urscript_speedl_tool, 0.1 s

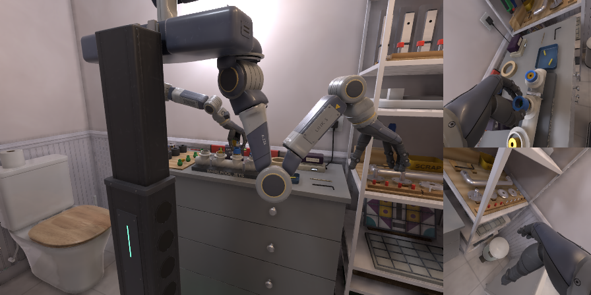R 425 201 603, -1 100 0, 100 1 2, 96, tips 15 -12 123, 21 106 124, 4 106 125, -13 107 122, -28 104 102. L 73 259 1055, 0 100 0, -94 0 -34, 28, tips 14 -25 124, 25 -67 125, 7 -69 125, -10 -43 56, -22 -41 51. Base. Camera 388, 0 24 97, 100 1 0

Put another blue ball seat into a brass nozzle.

speedl(in_tool([0.000, 0.000, 0.000, 0.00, 0.00, 0.00]), a=5) # right
rq_move(0) # right
set_thumb([0.000, 0.000, 0.000]) # right
set_index([0.000, 0.000, 0.000]) # right
set_middle([0.000, 0.000, 0.000]) # right
set_ring([0.000, 0.000, 0.000]) # right
set_little([0.000, 0.000, 0.000]) # right
speedl(in_tool([-0.005, 0.000, 0.037, 0.03, -0.04, 0.64]), a=5) # left
rq_move(218) # left
set_thumb([0.000, 0.000, 0.000]) # left
set_index([0.000, 0.000, 0.000]) # left
set_middle([0.000, 0.000, 0.000]) # left
set_ring([0.000, 0.000, 0.000]) # left
set_little([0.000, 0.000, 0.000]) # left
set_base([0.000, 0.000, 0.00])
